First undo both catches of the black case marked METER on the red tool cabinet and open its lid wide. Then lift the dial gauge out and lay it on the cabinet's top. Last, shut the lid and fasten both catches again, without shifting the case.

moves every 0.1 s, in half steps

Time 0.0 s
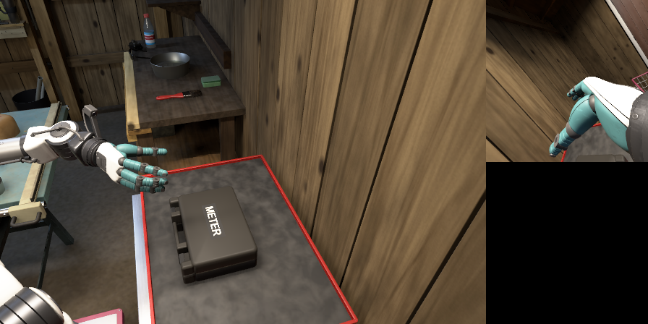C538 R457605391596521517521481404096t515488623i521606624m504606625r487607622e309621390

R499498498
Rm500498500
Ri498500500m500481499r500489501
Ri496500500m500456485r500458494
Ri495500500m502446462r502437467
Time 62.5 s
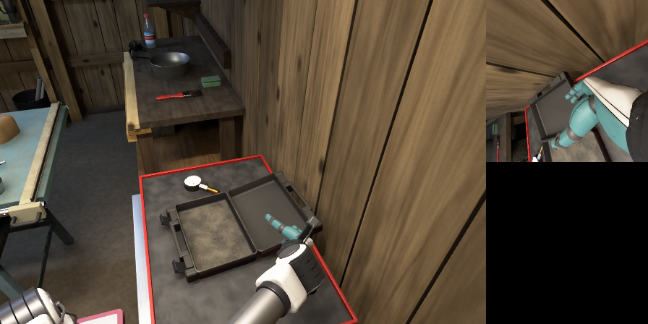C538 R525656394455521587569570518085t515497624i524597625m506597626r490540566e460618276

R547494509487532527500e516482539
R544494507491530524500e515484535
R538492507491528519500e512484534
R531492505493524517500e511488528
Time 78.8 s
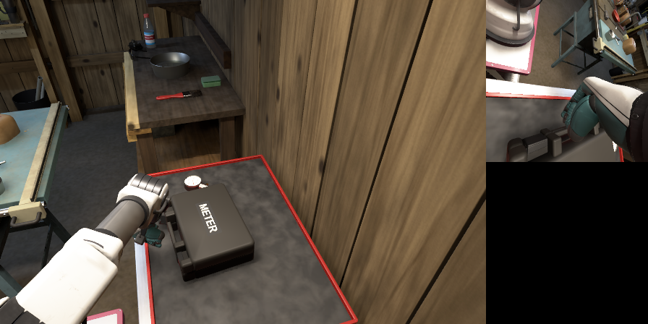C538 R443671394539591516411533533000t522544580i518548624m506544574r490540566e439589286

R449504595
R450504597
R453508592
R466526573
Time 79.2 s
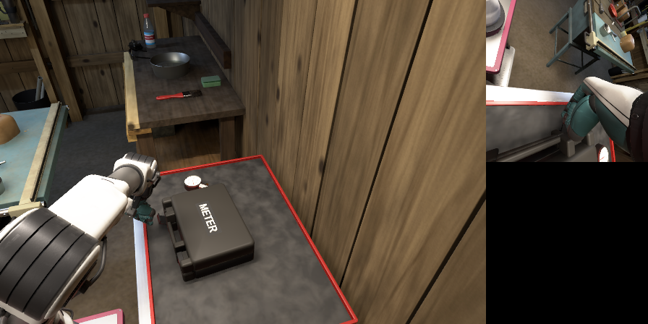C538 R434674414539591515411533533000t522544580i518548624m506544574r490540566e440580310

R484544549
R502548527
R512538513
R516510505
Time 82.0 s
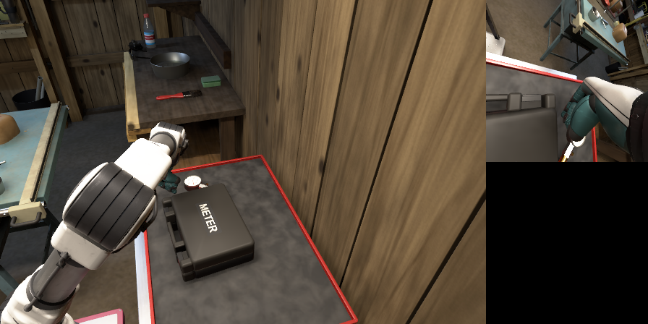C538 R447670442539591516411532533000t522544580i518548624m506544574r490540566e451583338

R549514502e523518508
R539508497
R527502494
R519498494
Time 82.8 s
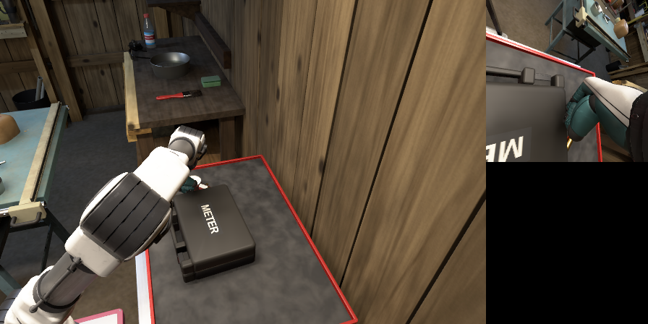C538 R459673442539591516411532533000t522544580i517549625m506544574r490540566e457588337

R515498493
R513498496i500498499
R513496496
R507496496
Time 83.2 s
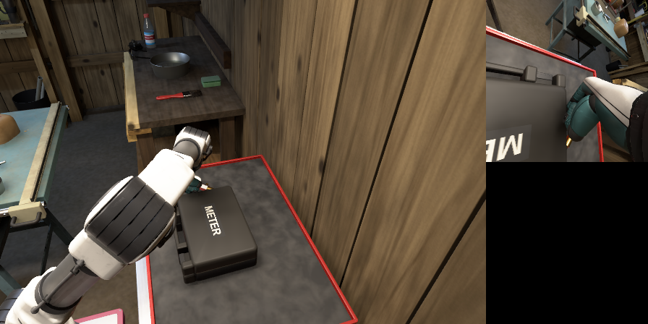C538 R462673441539591516411532533000t522544580i517548624m506544574r490540566e458589336

Ri499501500
hold
Ri499501501
R498494499i500497499
R486488508i499502501
R474478518i500498500
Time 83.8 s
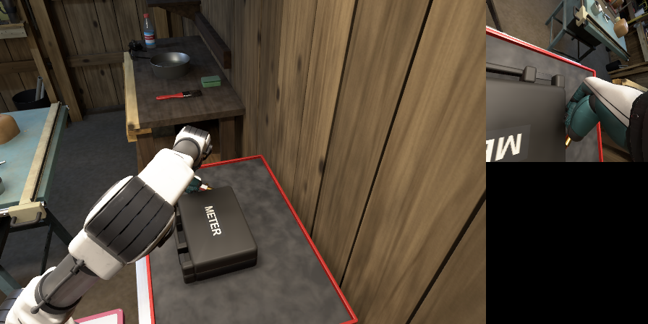C538 R462673442539591516411532533000t522544580i517549625m506544574r490540566e458589337

R466452510i500499500
R461426497
R459410489
R457406488e453466483
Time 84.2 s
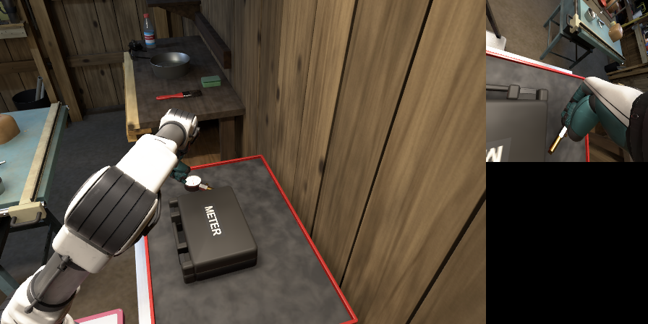C538 R455661443539591516411532533000t522544580i517548625m506544574r490540566e451583336

R459408488e452466485
R460414487
R468428491
R477450492
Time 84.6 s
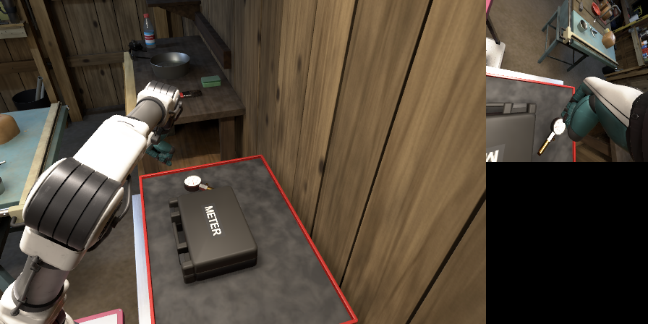C538 R446641441539591516411533533000t522544580i517548625m506544574r490540566e442577332

R488472495
hold
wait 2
Ri500501500
Rt499500508i499509502m500500504r500500501
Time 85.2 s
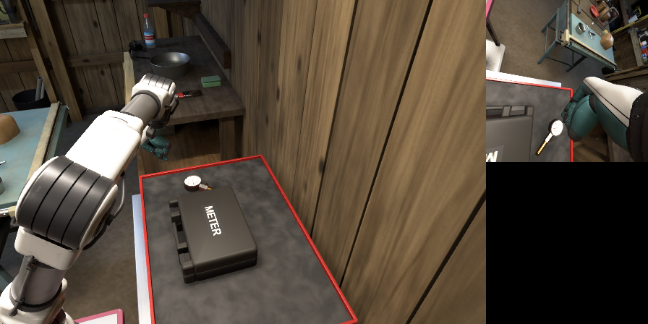C538 R444638441539591516411532533000t522544581i517547624m506544574r490540566e440576332

Rt497492529i499525504m499501520r500498513
Rt495468543i501547503m498522542r498512541
Rt495450532i504549498m498555543r497544552
Rt497456513i503530497m499552527r497561538
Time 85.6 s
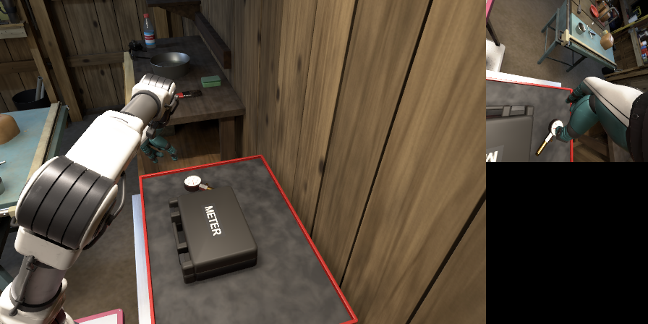C538 R444638441539591516411532533067t516506625i519594627m504581624r487567618e440576332

Rt499473500i503518496m500536508r500548513
Rm500516500r501525500
Rm500508499r500512498
hold
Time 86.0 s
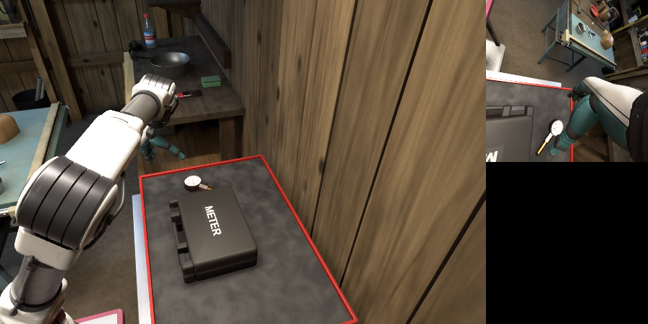C538 R444638441539591516411532533096t515489623i521604625m504605626r488604622e440576332

hold
hold
hold
hold
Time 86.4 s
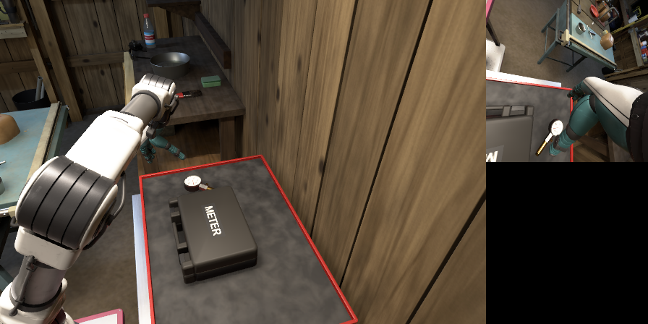C538 R444638441539591516411532533096t516488623i521604625m504606625r487607621e440576332

hold
hold
hold
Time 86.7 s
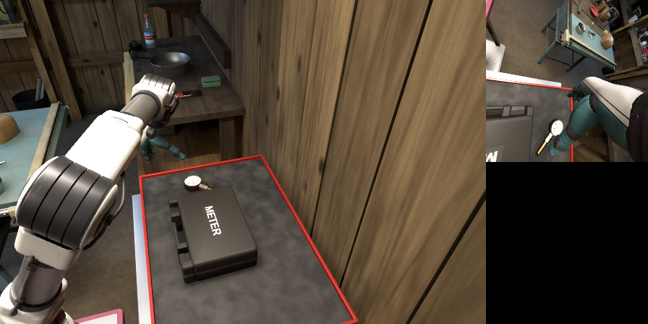C538 R444638441539591516411532533096t516488623i521604625m504606625r487607621e440576332

hold
hold
hold
hold
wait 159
done
